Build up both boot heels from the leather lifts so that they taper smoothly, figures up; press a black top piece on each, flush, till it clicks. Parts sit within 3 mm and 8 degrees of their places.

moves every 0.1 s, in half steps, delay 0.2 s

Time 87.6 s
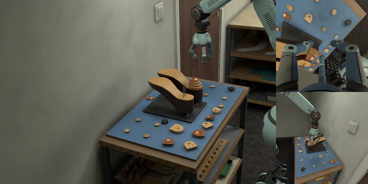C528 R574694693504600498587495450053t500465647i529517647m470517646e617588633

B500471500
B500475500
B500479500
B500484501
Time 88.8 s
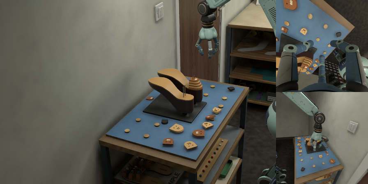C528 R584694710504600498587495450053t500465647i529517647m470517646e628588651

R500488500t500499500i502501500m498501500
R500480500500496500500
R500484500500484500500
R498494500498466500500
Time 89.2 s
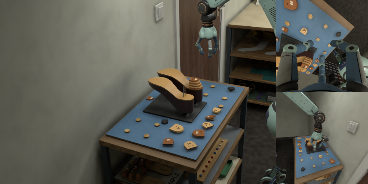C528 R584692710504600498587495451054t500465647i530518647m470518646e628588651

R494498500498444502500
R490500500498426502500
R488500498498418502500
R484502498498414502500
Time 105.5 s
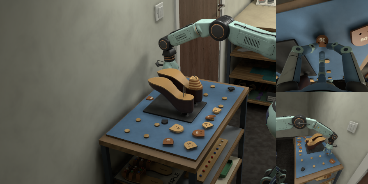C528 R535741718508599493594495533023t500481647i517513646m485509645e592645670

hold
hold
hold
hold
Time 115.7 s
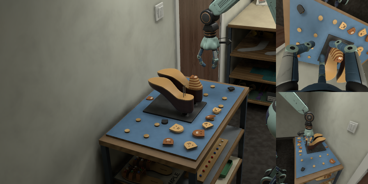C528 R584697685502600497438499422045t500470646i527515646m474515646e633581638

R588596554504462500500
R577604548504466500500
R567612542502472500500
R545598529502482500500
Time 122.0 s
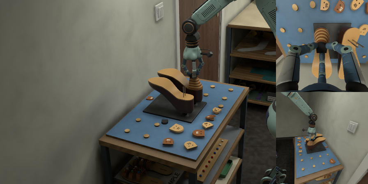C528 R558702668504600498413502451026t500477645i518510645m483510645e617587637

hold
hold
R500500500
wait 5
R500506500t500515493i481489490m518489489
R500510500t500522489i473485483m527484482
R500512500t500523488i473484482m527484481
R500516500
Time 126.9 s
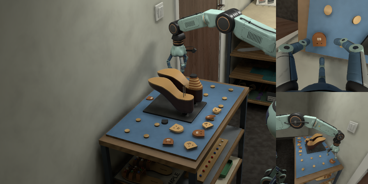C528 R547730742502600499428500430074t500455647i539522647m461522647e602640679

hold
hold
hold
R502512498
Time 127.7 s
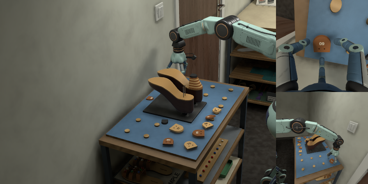C528 R547739743501600500429501430074t500455647i539522647m461522647e601649681

R500516500t500506500i495497500m505497500
R500508500t500501500i498499500m502499500
Rt500505499i493496499m507496499
Rt500505500i495498500m504498500
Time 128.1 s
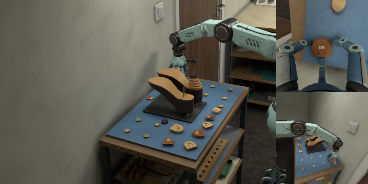C528 R547744743501600500429500430069t500458647i537521647m463521647e601652681

Ri496498500m504498500
Rt500504500i496498500m504498500
Rt500501500i498499500m502499500
Rt500505499i493496498m507496498
Rt500510497i488493496m512493496
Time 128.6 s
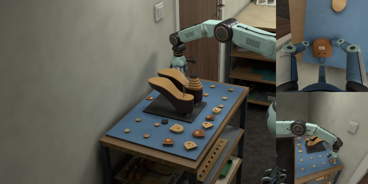C528 R547744743501600500429500430058t500463647i532519647m468518646e601653681

Rt500511497i486492496m513492496
Ri487492496
hold
hold
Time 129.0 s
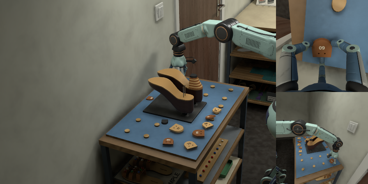C528 R547744743501600500429500430055t500464646i530518646m470517646e601653681

hold
R500498500
R500486500
R500468498
R500432486
R499400468500502500500
R500390442500504500500
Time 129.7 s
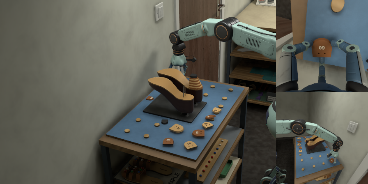C528 R547741743501600500429500430055t500464646i530518646m470517646e601650681

R500396420498506498500
R497402408498508498500
R497402402498508498500
R499410396498508498500
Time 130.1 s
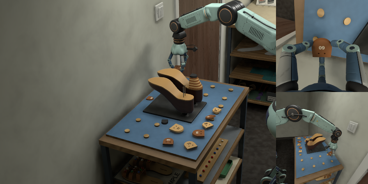C528 R547719732501600500427501431055t500464646i530518646m470517646e603626673

R499420390498508498500
R499446380498508498500
R496474374498510498500
R496492370498510498500
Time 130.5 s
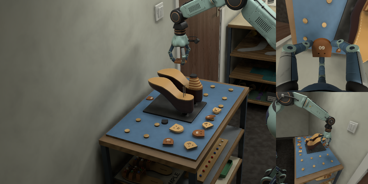C528 R547700710501600500423501436055t500464646i530518646m470517646e608605657

R496498370496510498500
R496500366496510498500
R496500370498510498500
R496502370498510498500
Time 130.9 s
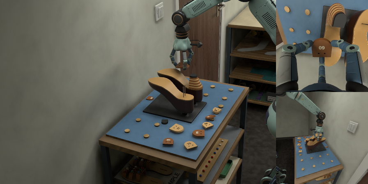C528 R547696682502600500419501442055t500464646i530518646m470517646e612593643

R496502370498510498500
R497502386498508498500
R499504410498506498500
R499516448
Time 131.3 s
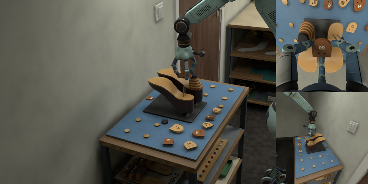C528 R546696654503600499414502448055t500464646i530518646m470517646e615587631

R497524480498502500500
R500520496
R500510500498500500500
hold
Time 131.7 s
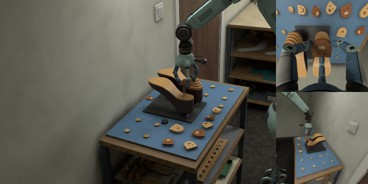C528 R546699641504600499413503451055t500464646i530518646m470517646e614587626

hold
hold
R500502502
R500506502502498502500
R500510502
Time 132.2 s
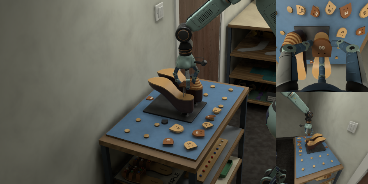C528 R546700641504600498413502451055t500464646i530518646m470517646e613587627

R500510500502498502500
R500508500
R500504500
R500504500
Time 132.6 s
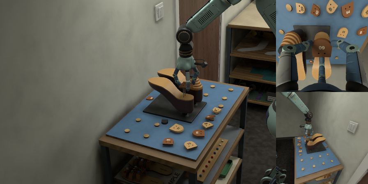C528 R546702642502600499414502450055t500464646i530518646m470517646e613588627

R500504500
hold
R500502500
R500506500
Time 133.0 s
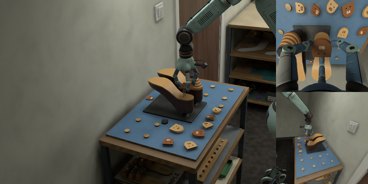C528 R546703642503600499414502450055t500464646i530518646m470517646e612588627

R500510500
R500510500
R500510500
R500510500
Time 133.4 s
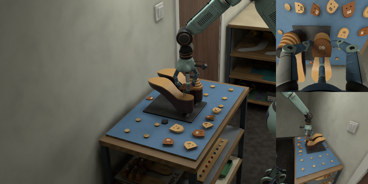C528 R546705642503600499414502450055t500464646i530518646m470517646e612588627

R500510500
R500510500
R500512500
R500512500
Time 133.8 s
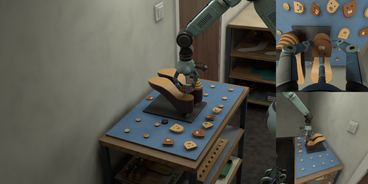C528 R546707641503600499414502450055t500464646i530518646m470517646e611589627

R500510500
R500510500
R500510500
R500510500
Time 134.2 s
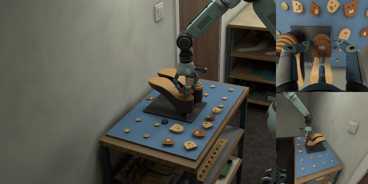C528 R546709641502600499414502450055t500464646i530518646m470517646e610590627

R500510500
R500512500
R500512500
R500510500
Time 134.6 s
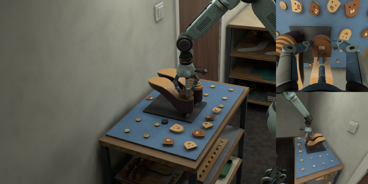C528 R546712641502600499414502450055t500464646i530518646m470517646e608591628

R500510500
R500510500
R500510500
R500508500
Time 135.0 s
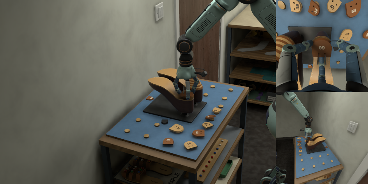C528 R546714641503600499414502450055t500464646i530518646m470517646e607592628

hold
hold
R500502500t500508498i491494497m509495498
Rt500503499i497498499m503498499
Rt500499500i501501500m499501500
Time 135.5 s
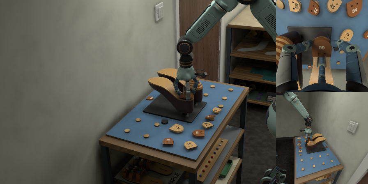C528 R546715641502600499414502450055t500464646i531517646m470517646e606592628

Rt500497500i502502500m497502500
R500502500t500497500i502501500
hold
R500500500t500499500m497502501
R500488500
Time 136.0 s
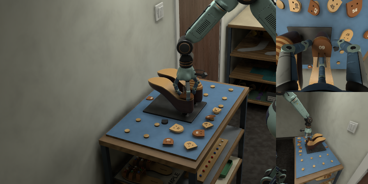C528 R546715641502600499414502450059t500461646i533519646m469517645e606592628

R498474496500502500500t500497500i504502500m493504501
R487472478500506500500i504503500
R475482455500508500500
R458496425500514502500m499501500
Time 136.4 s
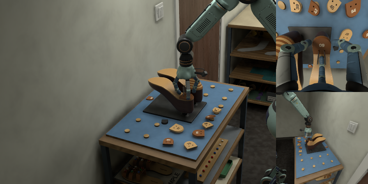C528 R546713641502600499413502450064t500459646i534519646m466519646e608591628

R449510407502520502500
R449540405502520502500
R456570419500518502500
R470594447498512502500
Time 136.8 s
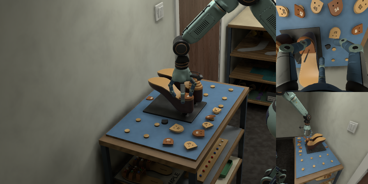C528 R538711627502600500409502460070t500457646i537522646m462522646e604593621

R485602474
R496578494
R500546500
R500518500
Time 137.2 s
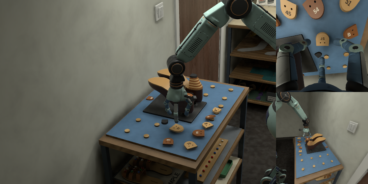C528 R532729614501600501405501468070t500457646i537522646m463522646e592604616

hold
hold
hold
R500510502
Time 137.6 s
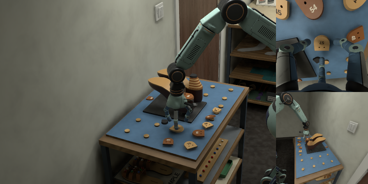C528 R532735614501600500405501468070t500457646i537522646m463522646e589608616

R500522502
R498530502500502500500
R498532500
R500526500
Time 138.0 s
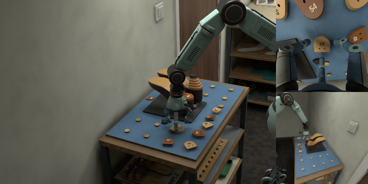C528 R532738614501600500405501468070t500457646i537522646m463522646e588609616

R502518500t500505500i495497500m505497500
Rt500501500i499499500m501499500
R500502500t500505499i494496499m506496499
Rt500504500i496498500m504498500
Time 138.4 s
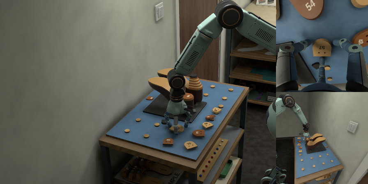C528 R532743614501600500405501469065t500460646i535520646m464520646e586612616

Rt500504501
Rt500503501i497498501m503498501
Rt500504501i497498501m503498501
Rt500502500i499499500m501499500
Rt500505498i493496498m507496498
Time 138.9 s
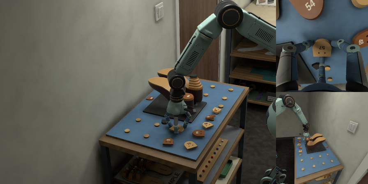C528 R531743614500600500405500469055t500464647i531518647m469518647e586613616

Rt500510497i488493496m512493496
Rt500511496i487492495m514492495
Rt500510497
hold
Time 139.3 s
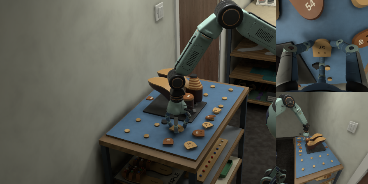C528 R531743614500600500405501469052t500466646i529517646m470517646e586613616

Ri488493496m512493496
R500498500
R500488500
R500472500
R500438502
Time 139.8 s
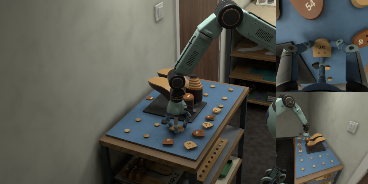C528 R532743614501600500405501469051t500466646i529516646m471517646e586613616

R504406504500498500500
R511386518500496500500
R519384535500492498500
R530390553500490496500
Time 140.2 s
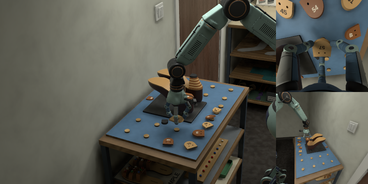C528 R532724616500600500405500467051t500466646i529516646m471517646e595601617

R536402565498486496500
R542412579498484496500
R544430583500484496500
R538458571500486496500
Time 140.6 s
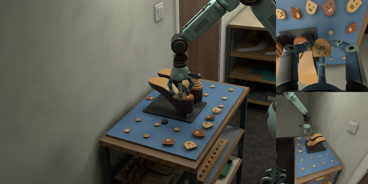C528 R538704627501600499409501460051t500466646i529516646m471517646e606592621

R527488551500488498500
R515512530
R506522512500498498500
R502520504
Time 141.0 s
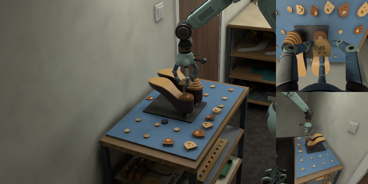C528 R546697641503600499413502451051t500466646i529516646m471517646e615586626

hold
hold
hold
R498502500500500502500i487494496
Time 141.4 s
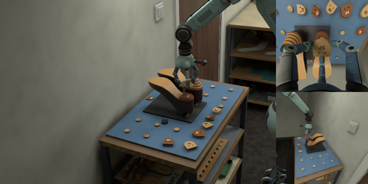C528 R546700642504600498413503451051t500466646i529516646m471517646e613587627

R498506500500502504500
R500508500500502504500
R502508500
R502508500
R500506500
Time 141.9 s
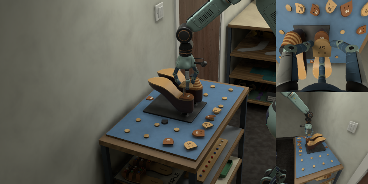C528 R546701642502600498413501451051t500466646i529517646m471517646e613587627

R500504500
R500504500
R500504500
hold
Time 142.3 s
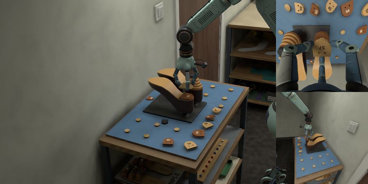C528 R546703642502600498413501451051t500466646i529517646m471517646e613588627

R500504500
R500508500
R500510500
R500510500
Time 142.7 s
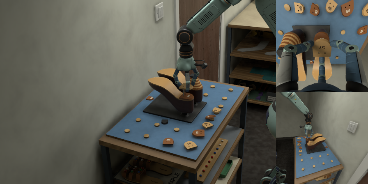C528 R546704642501600498413501451051t500466646i529517646m471517646e613588627

R500512500
R500512500
R500510500
R500510500
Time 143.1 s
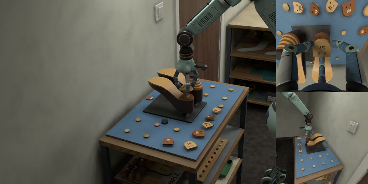C528 R546706642502600498413501451051t500466646i529517646m471517646e611589627

R500510500
R500512500
R500512500
R500510500
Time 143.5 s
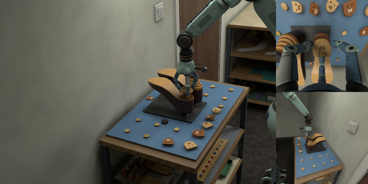C528 R546708642501600498413501451051t500466646i529517646m471517646e610590628

R500510500
R500510500
R500510500
R500512500
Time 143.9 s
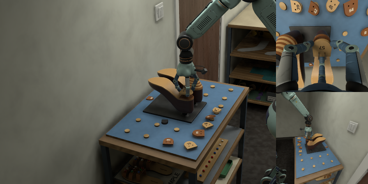C528 R546711642501600498413501451051t500466646i529517646m471517646e609590628

R500512500
R500510500
R500510500
R500510500
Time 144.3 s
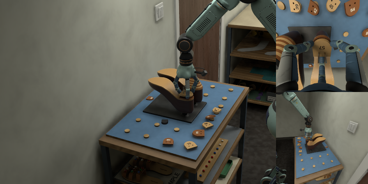C528 R546713642502600498413501451051t500466646i529517646m471517646e608591628

R500508500i488493496
R500504500
hold
hold
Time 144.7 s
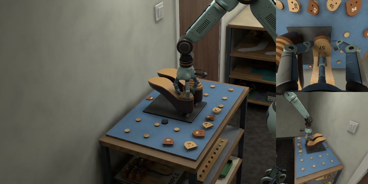C528 R546715642501600498413501451051t500467646i529517646m471517646e607592628

Rt500505499i494496498m506497498
Rt500500501i499500500m501500500
Rt500498500i502501500m498501500
Rt500497499i503502500m497502500
Rm497502500
Rt500498500
Rm497502501
Rm496502501
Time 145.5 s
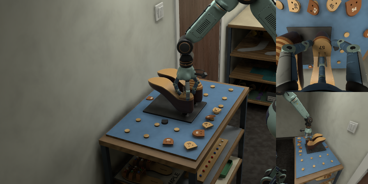C528 R546715642501600499413501451058t500462646i533519646m470517645e607592628

R500494500
R500480500m495503501
R500456500500506500500t500497500i503502500m494503501
R500428496500518500500i504502500m497502500
R504426490500538500500t500497500
R503450482500560500500
